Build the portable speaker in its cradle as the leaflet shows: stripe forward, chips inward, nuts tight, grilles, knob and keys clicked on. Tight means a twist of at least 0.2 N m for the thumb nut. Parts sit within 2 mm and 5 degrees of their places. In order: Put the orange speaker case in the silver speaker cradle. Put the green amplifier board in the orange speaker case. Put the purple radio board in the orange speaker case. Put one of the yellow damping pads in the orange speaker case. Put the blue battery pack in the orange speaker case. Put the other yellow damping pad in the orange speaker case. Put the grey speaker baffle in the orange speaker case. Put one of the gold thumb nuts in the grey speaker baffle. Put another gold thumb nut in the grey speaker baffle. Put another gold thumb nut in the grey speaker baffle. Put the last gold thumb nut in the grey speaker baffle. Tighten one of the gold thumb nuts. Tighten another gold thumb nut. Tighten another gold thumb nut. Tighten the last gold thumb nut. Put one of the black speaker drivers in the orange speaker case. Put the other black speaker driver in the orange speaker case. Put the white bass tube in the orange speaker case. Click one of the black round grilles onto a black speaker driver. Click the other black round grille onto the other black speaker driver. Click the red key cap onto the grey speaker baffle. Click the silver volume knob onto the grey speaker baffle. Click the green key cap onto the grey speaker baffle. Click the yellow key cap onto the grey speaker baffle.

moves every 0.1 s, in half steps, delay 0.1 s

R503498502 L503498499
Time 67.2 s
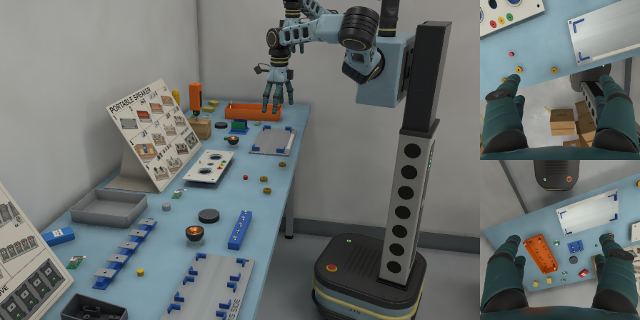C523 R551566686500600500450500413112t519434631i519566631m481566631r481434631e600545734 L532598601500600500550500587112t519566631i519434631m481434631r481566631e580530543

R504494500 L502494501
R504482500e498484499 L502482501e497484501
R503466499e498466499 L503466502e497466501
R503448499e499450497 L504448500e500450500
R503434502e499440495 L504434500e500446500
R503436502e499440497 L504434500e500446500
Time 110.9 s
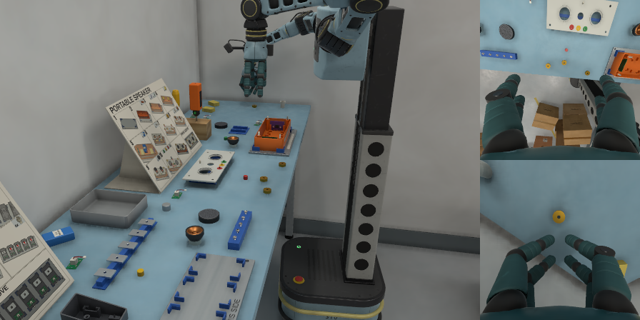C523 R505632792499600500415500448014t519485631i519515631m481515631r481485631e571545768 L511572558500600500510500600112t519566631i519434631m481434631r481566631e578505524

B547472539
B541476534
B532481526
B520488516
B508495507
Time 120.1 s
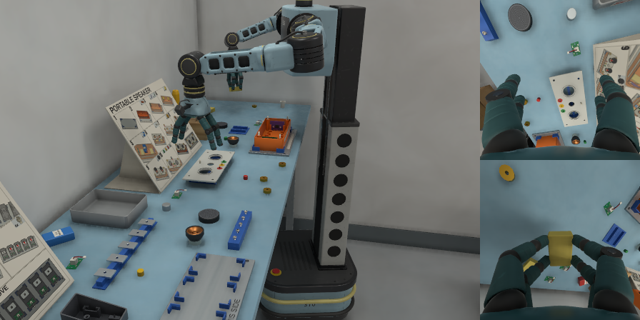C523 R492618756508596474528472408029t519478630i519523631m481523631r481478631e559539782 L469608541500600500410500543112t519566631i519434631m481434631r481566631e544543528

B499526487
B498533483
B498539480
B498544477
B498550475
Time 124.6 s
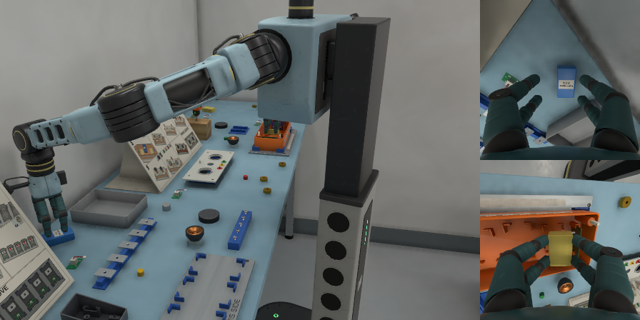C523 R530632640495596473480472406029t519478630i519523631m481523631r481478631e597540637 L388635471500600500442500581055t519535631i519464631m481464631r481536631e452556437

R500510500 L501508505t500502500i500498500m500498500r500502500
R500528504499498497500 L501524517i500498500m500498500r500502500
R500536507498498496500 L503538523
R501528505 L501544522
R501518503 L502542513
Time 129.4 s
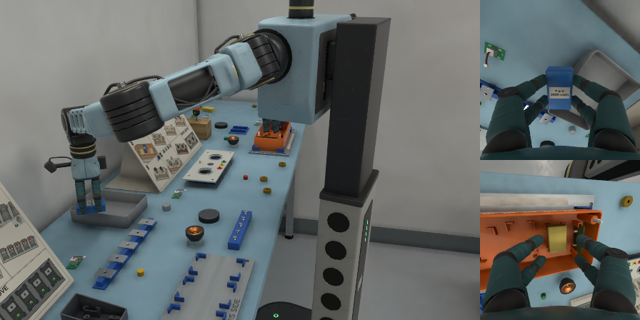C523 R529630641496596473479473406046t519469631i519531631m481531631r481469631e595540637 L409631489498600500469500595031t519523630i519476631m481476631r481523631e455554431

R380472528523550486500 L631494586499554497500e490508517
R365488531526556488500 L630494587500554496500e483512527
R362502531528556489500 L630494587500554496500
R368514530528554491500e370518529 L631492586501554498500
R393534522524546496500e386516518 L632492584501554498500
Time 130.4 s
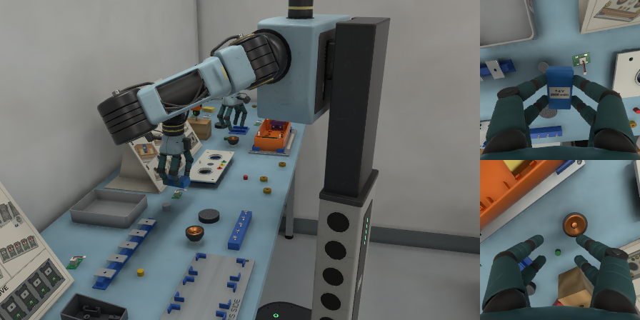C523 R492631651500600499431500427046t519469631i519531631m481531631r481469631e562546646 L458628523499600500539500592031t519523630i519476631m481476631r481523631e448562448

R499500497503500499500
hold
hold
R501498498500500500500
hold
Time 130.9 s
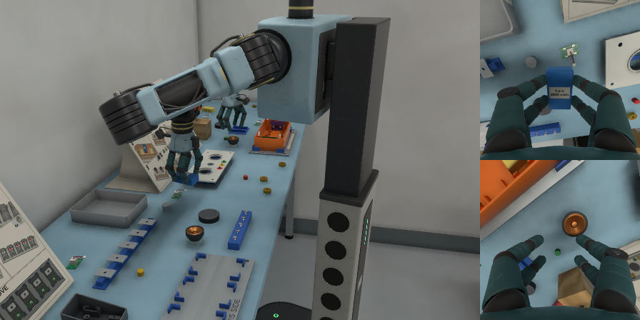C523 R491632651500600501431501428046t519469631i519531631m481531631r481469631e562547646 L462628526500600500544500590031t519523630i519476631m481476631r481523631e448563451

hold
Li500546470m500546470 B501496501
B502490503
B503483505
B505476507
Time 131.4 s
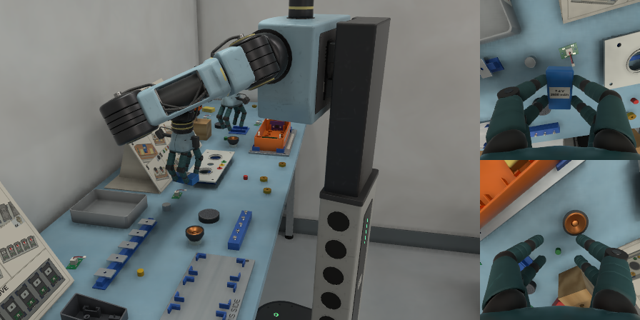C523 R491631652500600501431501427046t519469631i519531631m481531631r481469631e562547648 L462628526500600501544499590031t519523630i519476631m481476631r481523631e448563452

R505502503 B507469509
B508463510
B509457512
B510452514
B511447515
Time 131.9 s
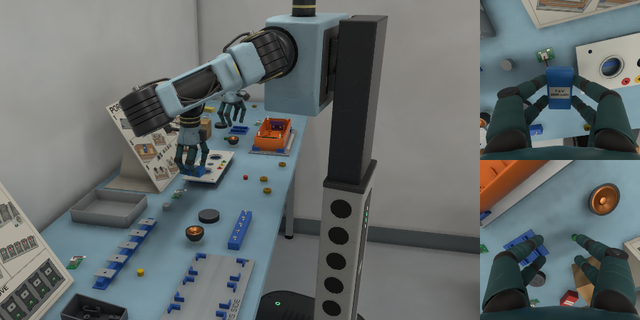C523 R491632667500600500434500425046t519469631i519531631m481531631r481469631e562547666 L466628541500600501541499591031t519523630i519476631m481476631r481523631e455563466

B512443516
B513440517
B513438518
L503498499 B514436519
B514435519
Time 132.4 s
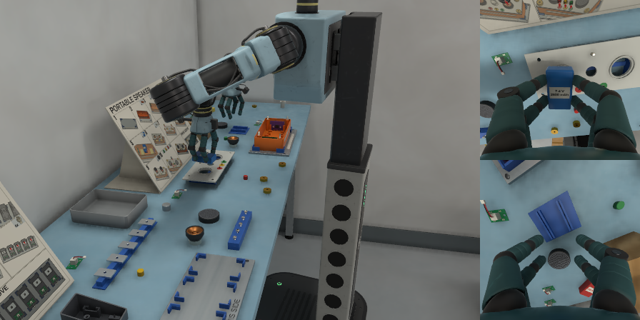C523 R489632695500600500439500421046t519469631i519531631m481531631r481469631e560547698 L472628567500600500535500594031t519523630i519476631m481476631r481523631e466563491

B514435519
B514436519
R501498498 B514437518
B513439517
B513442517
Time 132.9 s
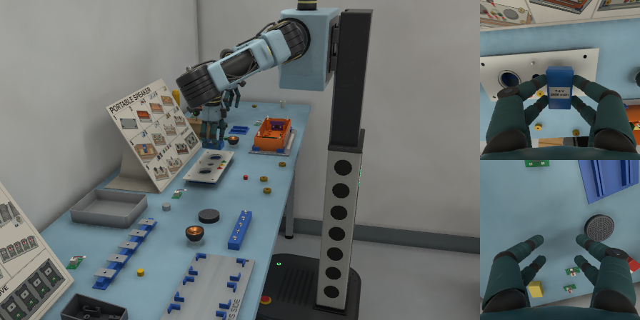C523 R485632725500600500445500417046t519469631i519531631m481531631r481469631e555547733 L477628596500600500528500596031t519523630i519476631m481476631r481523631e476563520

B512445516
B511450514
B509455513
B508461511
B507467510
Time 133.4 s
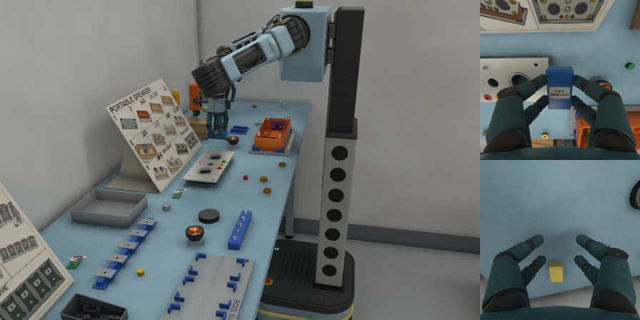C523 R480632750500600500449500414046t519469631i519531631m481531631r481469631e549547761 L479628621500600500522500597031t519523630i519476631m481476631r481523631e483563544

B506473508
B504479506
B502487504
B501494502
hold
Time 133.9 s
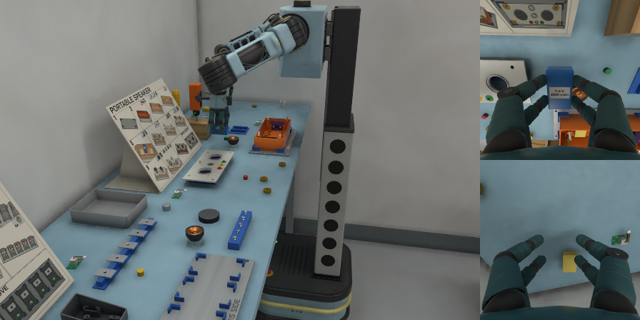C523 R477632761500600500452500412046t519469631i519531631m481531631r481469631e546547774 L480628632500600500520500598031t519523630i519476631m481476631r481523631e486563556

hold
hold
Lt500470486i500546469r500456472
hold
hold
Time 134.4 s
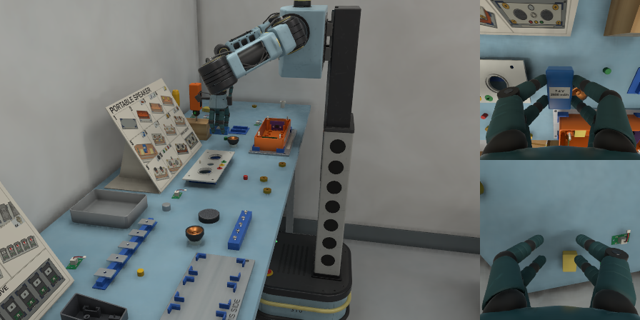C523 R477632761500600500452500412046t519469631i519531631m481531631r481469631e546547775 L480628632500600500520500598031t519523630i519476631m481476631r481523631e485563556

hold
R481492500t500496500i500504500m500504500r500496500
R457490505
R426490511
R406496513
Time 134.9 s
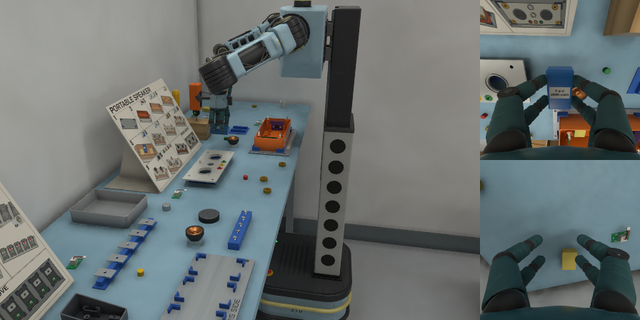C523 R474631761500600500452500412051t519466631i519533631m481533631r481467631e544547774 L480628632500600500520500598031t519523630i519476631m481476631r481523631e485563556

R408512513
R428524508501502503500
R457524505
hold
hold
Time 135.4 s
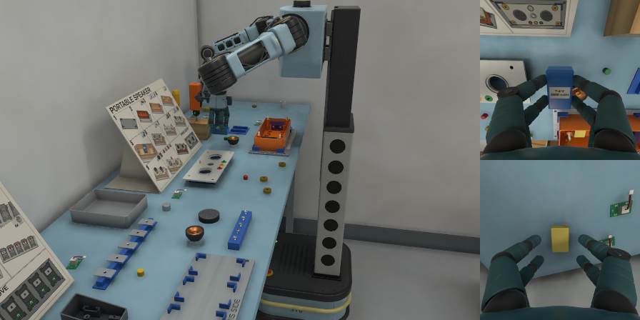C523 R458634764500600500451500413054t519465631i519535631m481535631r481465631e530550768 L480628632500600500520500598031t519523630i519476631m481476631r481523631e485563556

hold
R501500498500500500500
hold
hold
hold
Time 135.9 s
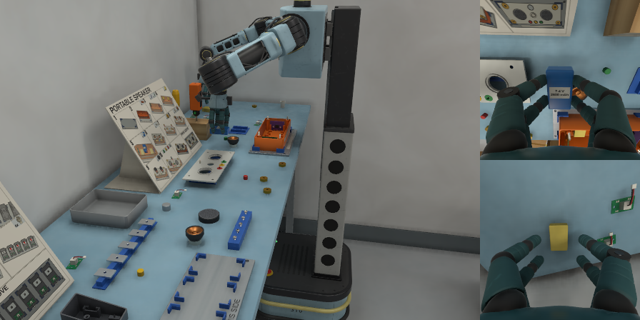C523 R457634764500600500451500413054t519465631i519535631m481535631r481465631e529551767 L480628632500600500520500598031t519523630i519476631m481476631r481523631e486563556

R504518500
R507534500500498500500
R507546500
R506544501
R504538500
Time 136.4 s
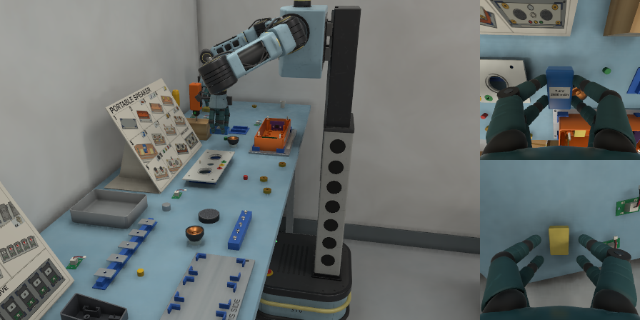C523 R458639764500600500452500412054t519465631i519535631m481535631r481465631e528553766 L480628632500600500520500598031t519523630i519476631m481476631r481523631e486563556

R504530498
R504520498
hold
hold
hold
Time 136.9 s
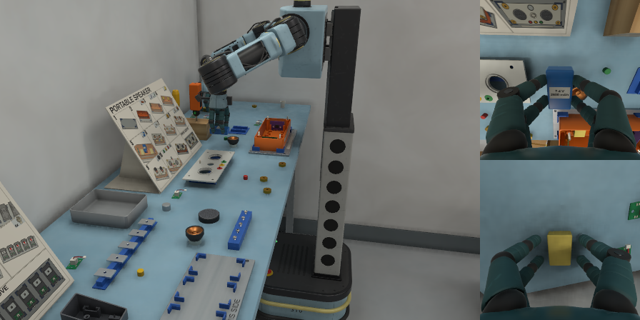C523 R458645764500600500452500412054t519465631i519535631m481535631r481465631e527556765 L480628632500600500520500598031t519523630i519476631m481476631r481523631e485563556

hold
R501498498
Rt500505500i500495500m500495500r500505500
hold
Rt500505500i500495500m500495500r500505500
Rt500505500i500495500m500495500r500505500
Rt500505500i500495500m500495500r500505500
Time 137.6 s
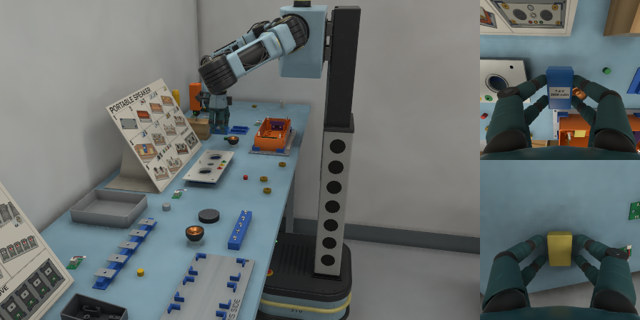C523 R458645764500600500452500412045t519469631i519531631m481531631r481469631e527556765 L480628632500600500520500598031t519523630i519476631m481476631r481523631e485563556

Rt500505500i500495500m500495500r500505500
Rt500505500i500495500m500495500r500505500
Rt500505500i500495500m500495500r500505500
Rt500502500i500499500m500495500r500505500
Rt500506498i500490497m500490497r500510497
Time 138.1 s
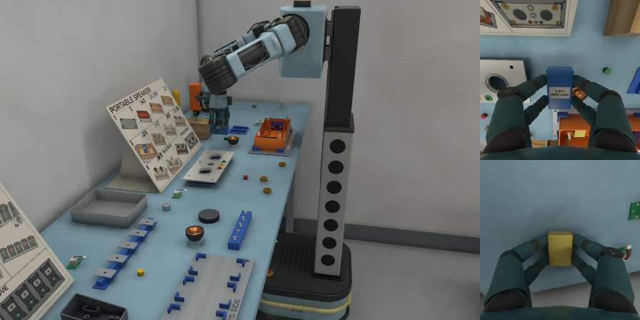C523 R458645764500600500452500412033t519476631i519525631m481525631r481475631e527556765 L480628632500600500520500598031t519523630i519476631m481476631r481523631e485563556

Rt500519493i500471488m500472488r500529488
Rt500530486i500456475m500457475r500543475
Rt500531484i500454471m500455471r500545471
hold
Lt500471487m500546469
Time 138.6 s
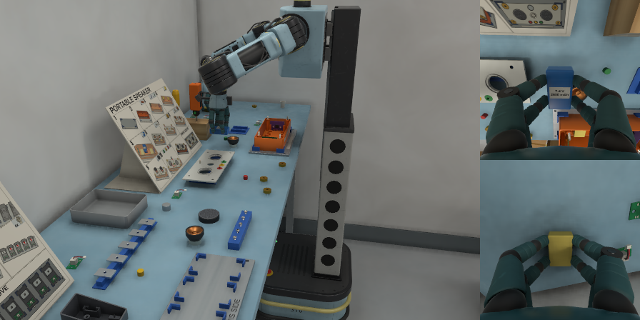C523 R458645764500600500452500412029t519479630i519524631m481523631r481478631e527556765 L480628632500600500520500598031t519523630i519476631m481476631r481523631e485563556

Rm500455471
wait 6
R502476497e498484503 L495476497
R504452493503498499500 L489458496
R512426472503496499500 L489458496
R522416443505494499500
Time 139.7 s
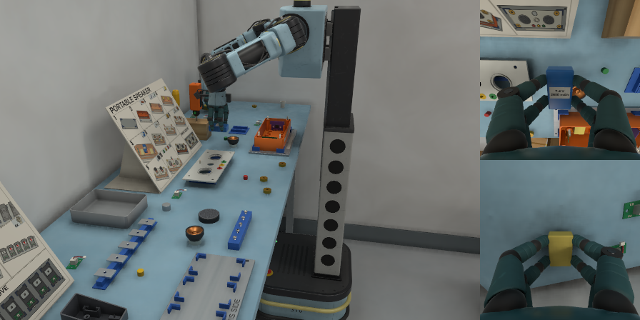C523 R458641763500600501452501412029t519479630i519524631m481523631r481478631e528554766 L479625632500600500520500598031t519523630i519476631m481476631r481523631e485562556

R534428408508490498500
R544450384511488497500
R550470367512486496500
R553480361512486496500e478492489
R553484357513484494500e463494480
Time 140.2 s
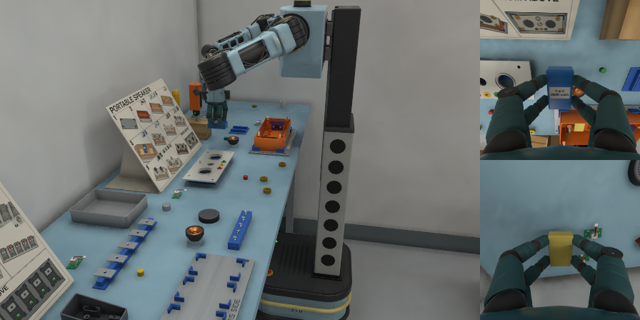C523 R465630744501600507459507409029t519479630i519524631m481523631r481478630e531548769 L478623632500600500520500598031t519523630i519476631m481476631r481523631e485560556

R555484358513484494500e450498470
R553484357513484494500e439500461
R555484358513486494500
R555484358513486494500
R555484358511486493500
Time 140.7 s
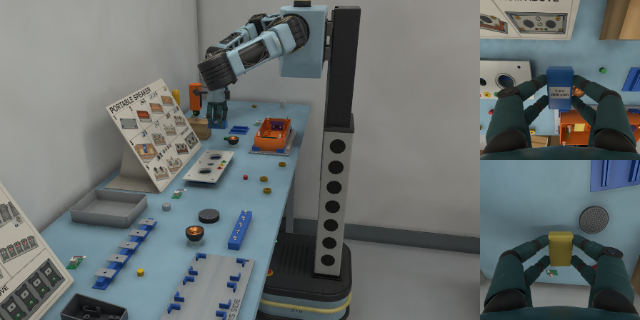C523 R476626716503598517469517407029t519479630i519524631m481523631r481478630e522547763 L478623632500600500520500598031t519523630i519476631m481476631r481523631e485560556

R555484358510486495500
R553486361510486495500
R548486377510486495500t500529486e432512408
R540488398508488495500e446510416
R528492435e465502442
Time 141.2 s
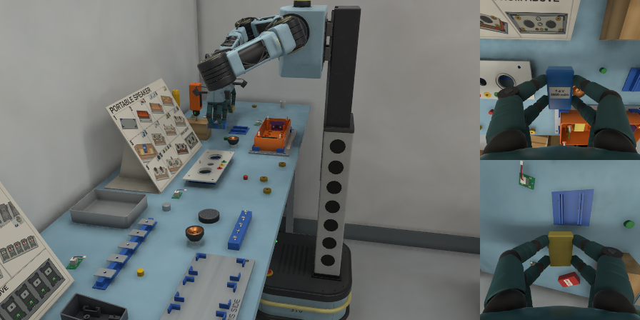C523 R486624689505597526479526406029t519479630i519524631m481523631r481478630e507550747 L478623631500600500520500598031t519523630i519476631m481476631r481523631e485560556

R516496465e484504469
Re494500487
R503498499500500500500
R502500501
hold
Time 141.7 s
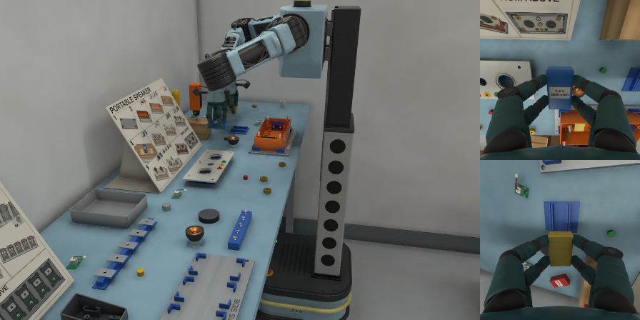C523 R489623683505596527481528406029t519479630i519524631m481523631r481478630e502551740 L478623632500600500520500598031t519523630i519476631m481476631r481523631e485560556

hold
B497500500
B487502500
B473504499
B459505498
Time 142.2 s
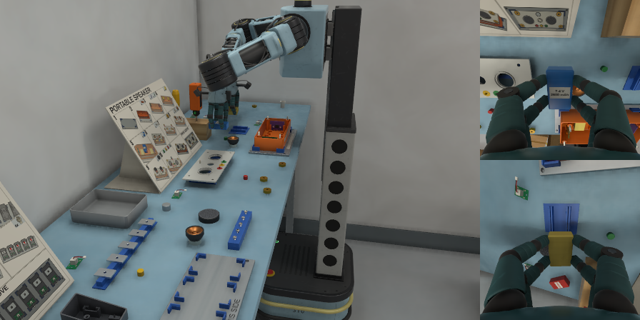C523 R491624682506596527481528406029t519479630i519524631m481523631r481478630e504551739 L481623631501600500520500598031t519523630i519476631m481476631r481523631e487560555

B449506498
B442507498
B440508498
L497500501 B442508499
B447507499
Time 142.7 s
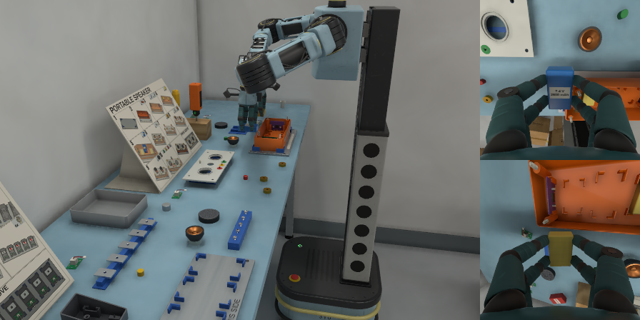C523 R521623673505596527480528406029t519479630i519524631m481523631r481478630e531551731 L510622621500600500520500598031t519523630i519476631m481476631r481523631e513560546

B456505498
B468504499
B482502500
hold
hold
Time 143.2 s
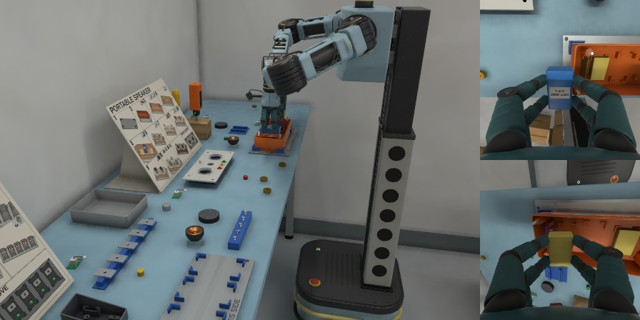C523 R538623667505596527480528406029t519479630i519524631m481523631r481478630e551551724 L527622615500600501521499598031t519523630i519476631m481476631r481523631e532560540

hold
hold
hold
hold
hold
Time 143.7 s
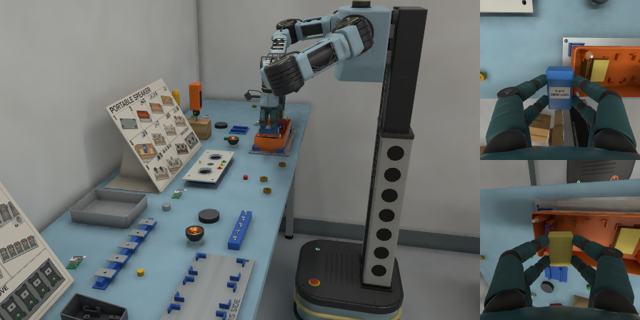C523 R537623667505596527480528406029t519479630i519524631m481523631r481478630e551551724 L526622616500600501521500598031t519523630i519476631m481476631r481523631e532560540

hold
R498518503
R495536504
R494550506
R494552506
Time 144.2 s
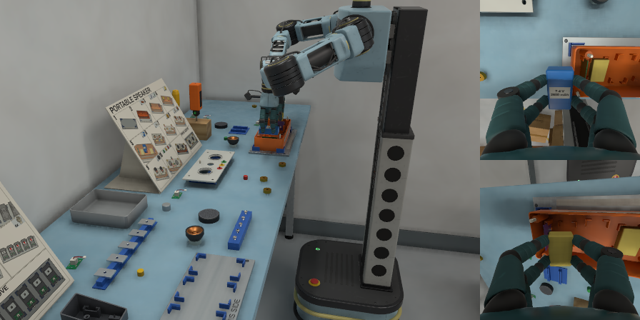C523 R536626667506596527480528406029t519479630i519524631m481523631r481478630e551552724 L526623616500600500521500598031t519523630i519476631m481476631r481523631e532560540

R495538504
hold
hold
Rt500528487i500454470m500455470
hold
hold
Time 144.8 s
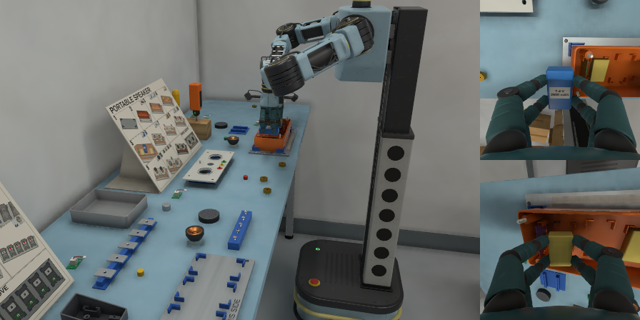C523 R535632668506596527480528406029t519479630i519524631m481523631r481478630e552555723 L526623616500600500521500598031t519523630i519476631m481476631r481523631e532560540

hold
hold
R502500504
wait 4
R504518500498498499500
R507532500496498500500
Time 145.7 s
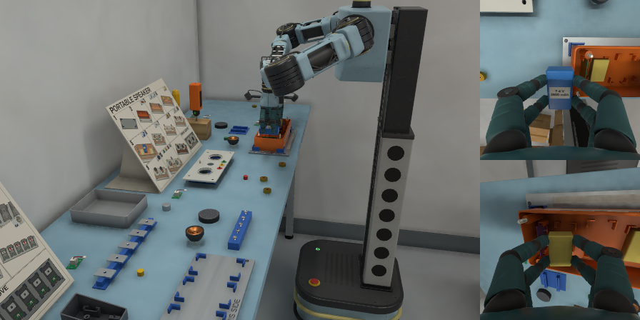C523 R535633668505596527480528406029t519479630i519524631m481523631r481478630e552555723 L526623616500600500521500598031t519523630i519476631m481476631r481523631e532560540

R507532500
R507520500
R504514500
R503516499
R502520501
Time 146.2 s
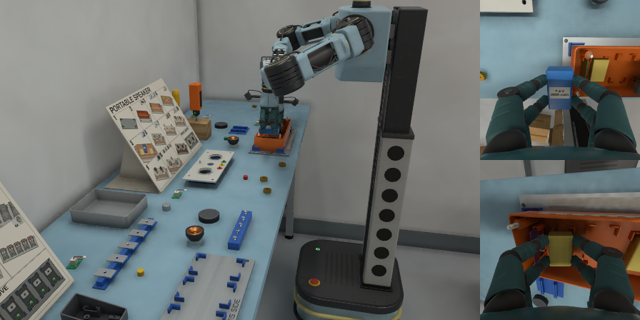C523 R536637668506597526481526405029t519479630i519524631m481523631r481478630e553558723 L526623616500600500521500598031t519523630i519476631m481476631r481523631e532560540

R502520501
R502514501
hold
hold
hold
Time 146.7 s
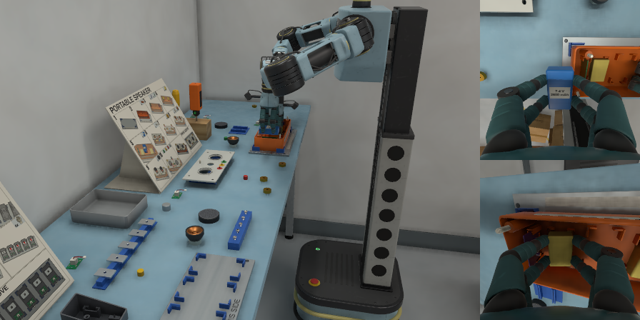C523 R536641668506597526481526405029t519479630i519523631m481523631r481478630e553559722 L526623616500600500521500598031t519523630i519476631m481476631r481523631e532560540

Rt500522491i500463480m500463480r500536481
Rt500508498i500486496m500486496r500513496
Rt500499500i500501500m500501500r500499500
Rt500497500i500503500m500503500r500497500
Rt500496500i500505500m500505500r500496500
Rt500493500i500506500m500506500r500493500
hold
Rt500496501i500503500r500496500
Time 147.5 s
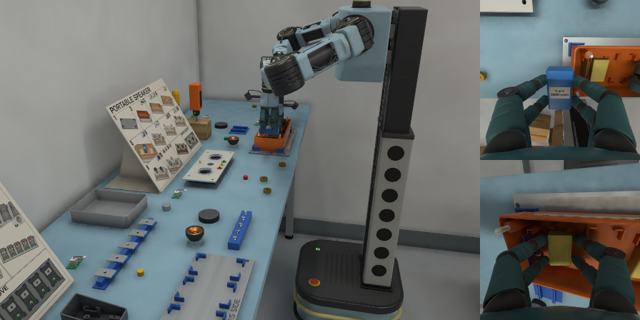C523 R536641668506597525481526405039t519473630i519528631m481528631r481473631e553559722 L526623616500600500521500598031t519523630i519476631m481476631r481523631e532560540

R502496501
R503474499
R502448501
R503418507e499458521 Lt500472488i500546468r500456473
R504404521497500501500e507448535 L504498505
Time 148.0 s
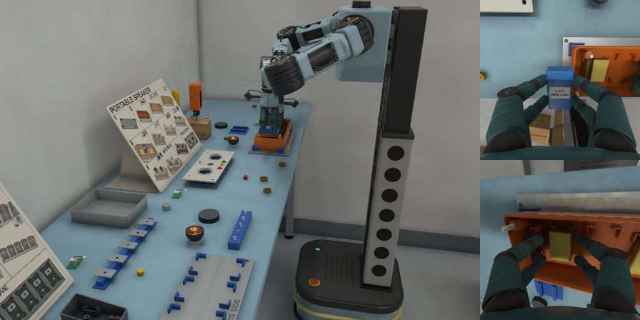C523 R536638668505597525481526405046t519469631i519531631m481531631r481469631e553558723 L526623616500600500521500598031t519523630i519476631m481476631r481523631e532560540

R506416555495500504500e531448568 L508500526
R509440594490502508500e564454599 L512502554
R513468627489502510500e596460621 L516504589
R514486644487504511500 L523504617
R515494649486504512500 L526504632
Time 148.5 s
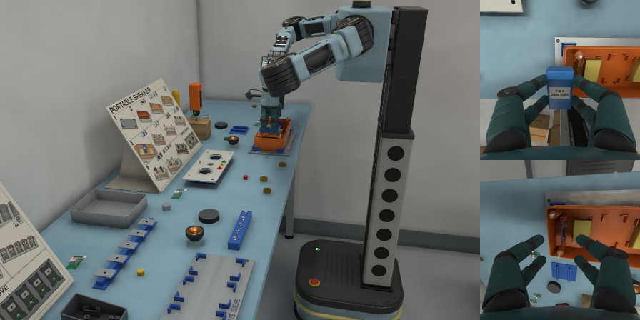C523 R537623680502598521480521404046t519469631i519531631m481531631r481469631e561548738 L527623622500600500521499598031t519523630i519476631m481477631r481523631e529563546

R515498649486504512500 L528508636
R515498646487502513500 L526520628
R516500645487502513500 L524534612
R514506644487502513500 L516550578502500501500
R513516638488504512500 L510558541
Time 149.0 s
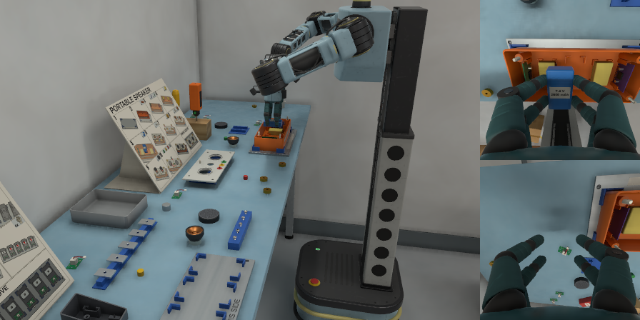C523 R538623710493599510477508403046t519469631i519531631m481531631r481469631e592544758 L532626648500600499521501598031t519523630i519477631m481477631r481524631e524568573

R512534612491504511500 L505546515
R508548580493502508500 L502528501502500501500
R505540545 L499510497
R504524521
hold
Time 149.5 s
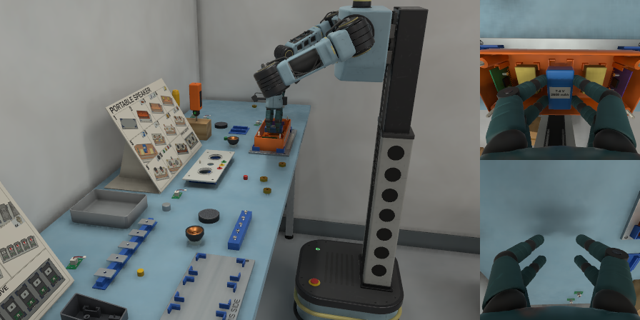C523 R540629731487599503475499403046t519469631i519531631m481531631r481469631e610544760 L533634654500600500521500598031t519523630i519477631m481477631r481524631e526572578

hold
hold
hold
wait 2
R500498496 L500500496
hold
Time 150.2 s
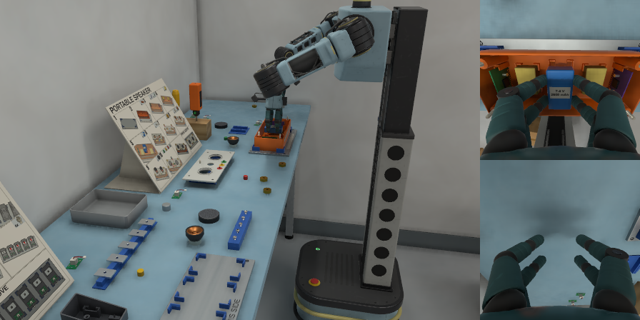C523 R540631732487599503475499403046t519469631i519531631m481531631r481469631e610544760 L533635654500600500521500598031t519523630i519477631m481477631r481524631e526572578

R500498496
R500498496
hold
hold
hold
L502512501
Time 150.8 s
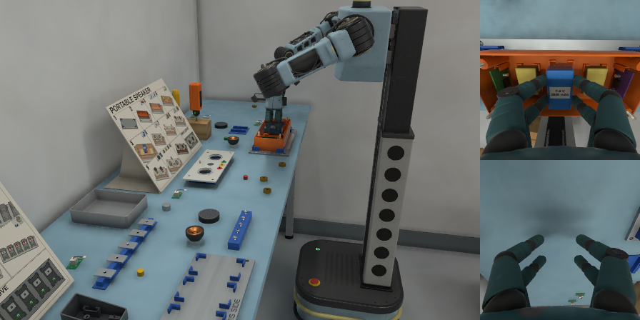C523 R540631732487599503475499403046t519469631i519531631m481531631r481469631e610544760 L533635654500600500521500598031t519523630i519477631m481477631r481524631e526572578

L503522502
L503522502498500499500
L502514501
L503512499
L501516498
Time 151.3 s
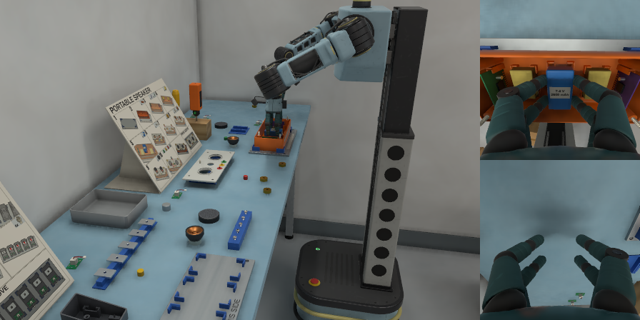C523 R540631732487599503475499403046t519469631i519531631m481531631r481469631e610544760 L533638654501600499521501598031t519523630i519477631m481477631r481524631e526573579

L501520498
L501520498
L501514498
L502508497
hold
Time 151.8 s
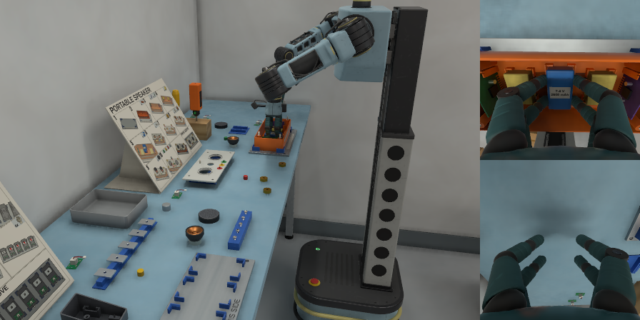C523 R540631732487599503475499403046t519469631i519531631m481531631r481469631e610544760 L533642654501600499521501598031t519523630i519477631m481477631r481524631e527574580

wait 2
Lt500478492i500538479m500537479r500464482
Lt500492498i500514495m500514495r500487496
Lt500501500i500499500m500499500r500501500
Lt500503500i500497500m500497500r500503500
Lt500505500i500495500m500495500r500505500
Lt500507500i500493500m500493500r500507500
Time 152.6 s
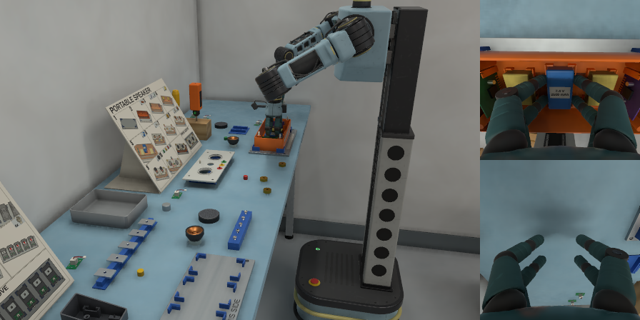C523 R540631732487599503475499403046t519469631i519531631m481531631r481469631e610544760 L533642654501600499521501598037t519526630i519474631m481474631r481526631e527574579

hold
Lt500503500i500497500m500497500
L501494498r500501500
L501472498
L499444497
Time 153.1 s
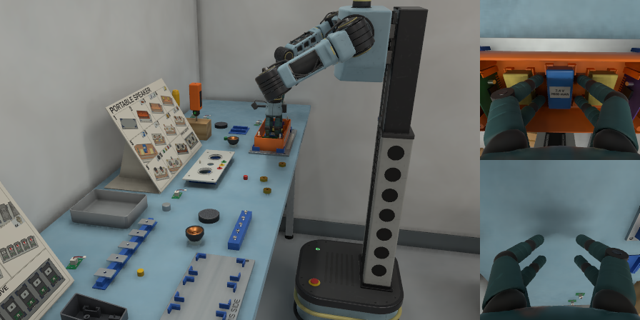C523 R540631732487599503475499403046t519469631i519531631m481531631r481469631e610544760 L533642654501600499521501598048t519532630i519468631m481468631r481532631e527574579

L495414492500496500500
L488396481500490500500
L465406453500472500500
L441430423500454500500
L421460399500438500500
